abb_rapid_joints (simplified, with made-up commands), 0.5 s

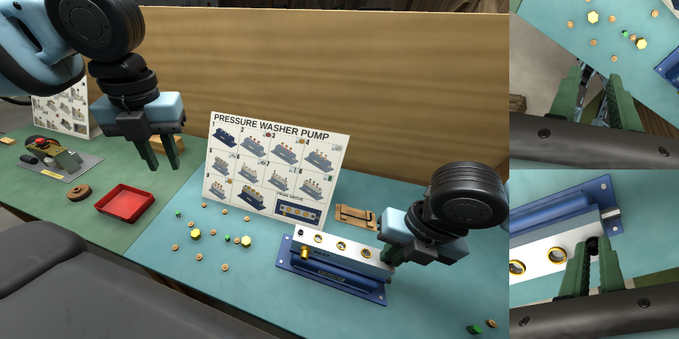R joints 117 45 -102 120 91 -82 79, 411 -186 135, 0 0 -100, -9 -100 0, 11. L joints 148 62 -103 125 117 -98 87, 351 276 315, 0 0 -100, 42 -91 0, 28. Torso joints 462. Base. Camera 156 28 545, 69 25 -68, 34 -94 0
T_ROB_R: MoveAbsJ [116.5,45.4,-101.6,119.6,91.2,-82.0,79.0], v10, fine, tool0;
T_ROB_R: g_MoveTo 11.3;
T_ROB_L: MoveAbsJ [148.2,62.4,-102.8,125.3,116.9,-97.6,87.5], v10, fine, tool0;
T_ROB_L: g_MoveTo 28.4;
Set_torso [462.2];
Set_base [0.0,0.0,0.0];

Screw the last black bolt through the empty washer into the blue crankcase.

T_ROB_R: MoveAbsJ [116.2,45.3,-101.8,119.0,91.0,-81.7,137.9], v10, fine, tool0;
T_ROB_R: g_MoveTo 0.0;
T_ROB_L: MoveAbsJ [147.8,62.3,-103.0,125.2,116.7,-97.4,87.4], v10, fine, tool0;
Set_torso [463.6];
Set_base [0.1,0.0,0.0];
